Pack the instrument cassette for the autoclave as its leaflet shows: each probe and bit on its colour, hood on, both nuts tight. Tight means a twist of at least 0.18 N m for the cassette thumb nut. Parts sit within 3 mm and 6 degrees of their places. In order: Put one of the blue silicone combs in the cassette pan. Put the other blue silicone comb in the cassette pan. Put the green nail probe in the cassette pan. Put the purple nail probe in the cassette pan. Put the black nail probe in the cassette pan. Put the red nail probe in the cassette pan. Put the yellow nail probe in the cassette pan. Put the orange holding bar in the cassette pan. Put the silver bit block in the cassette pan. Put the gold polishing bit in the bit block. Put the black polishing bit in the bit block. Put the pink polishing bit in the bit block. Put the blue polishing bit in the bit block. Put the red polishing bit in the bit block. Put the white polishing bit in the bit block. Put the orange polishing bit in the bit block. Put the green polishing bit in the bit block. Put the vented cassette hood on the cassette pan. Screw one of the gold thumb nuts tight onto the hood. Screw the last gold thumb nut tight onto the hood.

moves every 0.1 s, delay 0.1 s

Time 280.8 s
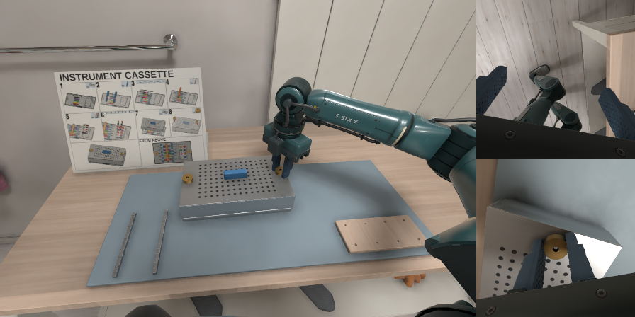C539 R524607359500600500561500421025e589559321 L375587255500600500530500595110e372547181

R500500500500521500500
R500500501500520500500
R500500501500513500500e501497500
hold
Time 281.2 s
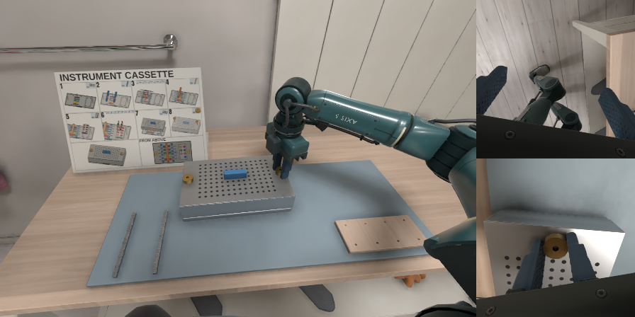C539 R524607359500600500538500407027e589559321 L375587255500600500530500595110e372547181

hold
hold
R500500501500501500510
R500500501500501500509
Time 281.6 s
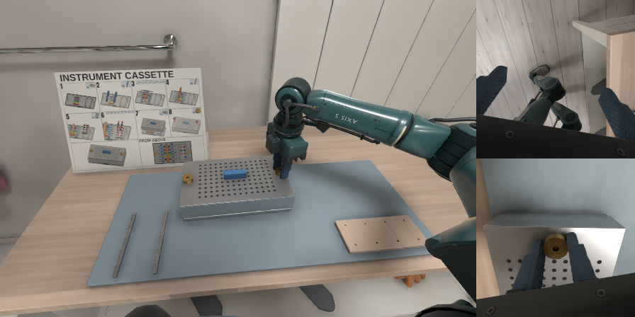C539 R524607359500600500536500407030e589558321 L375587255500600500530500595110e372547181

hold
hold
R500497499
R500491499
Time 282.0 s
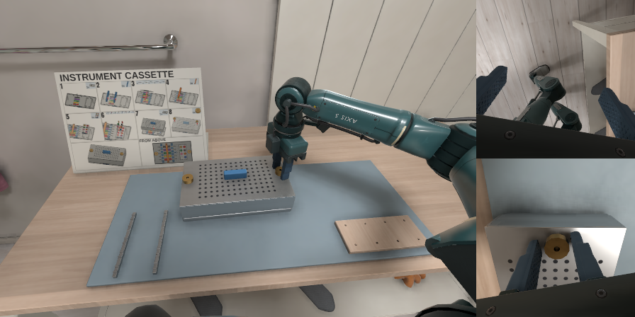C539 R524606359500600500535500406036e589558321 L375587255500600500530500595110e372547181

R500482499
R500474498
R502466491
R504458481
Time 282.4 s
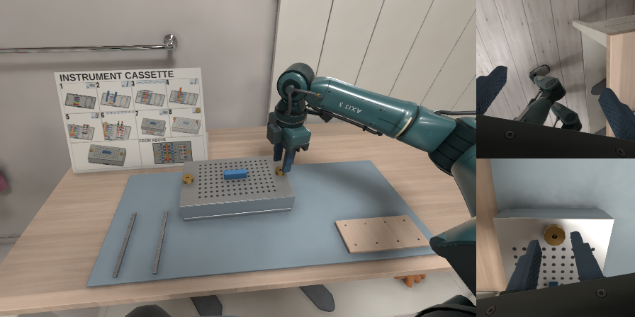C539 R525595357500600500535500406036e589555322 L375587255500600500530500595110e372547181

R507458470e514478494
R509464460e520478489
R510472455
R510479456e518487487
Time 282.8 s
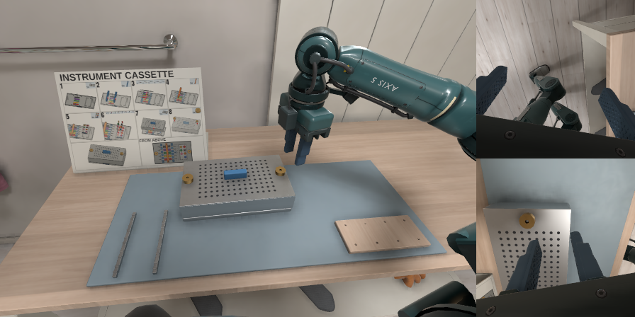C539 R528580342500600501535501406036e596547318 L375588255500600500530500595110e372547181

R508488464e517487488
R506497474
R503502485
R501502494
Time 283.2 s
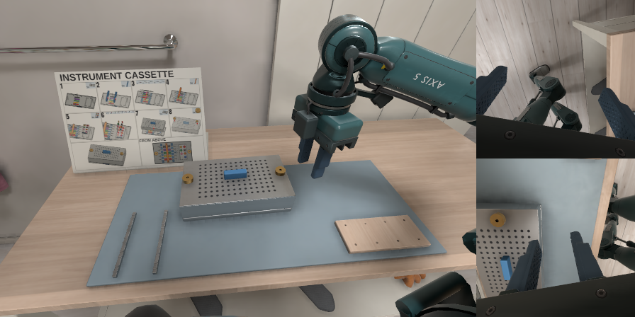C539 R531576330500600500535500406036e601543314 L375587255500600500530500595110e372547181

hold
hold
hold
hold
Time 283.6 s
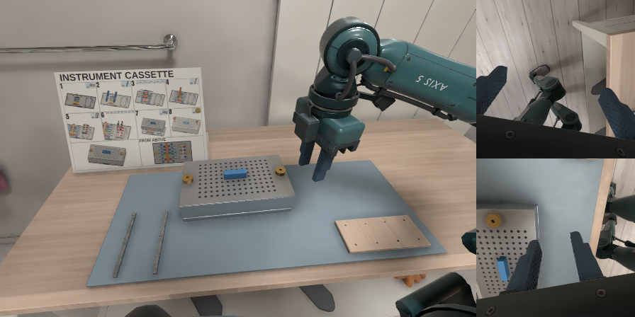C539 R531577330500600500535500406036e601543313 L375587255500600500530500595110e372547181

hold
hold
hold
hold
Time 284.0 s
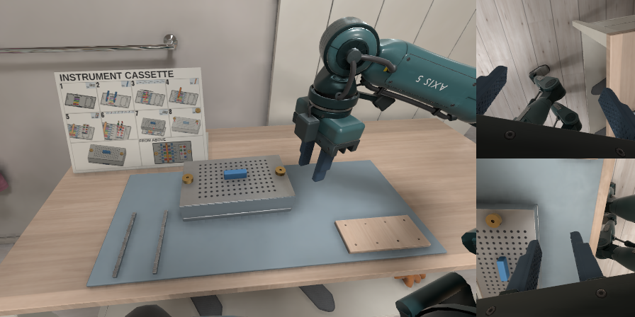C539 R531577330500600500535500406036e601543313 L375587255500600500530500595110e372547181

done
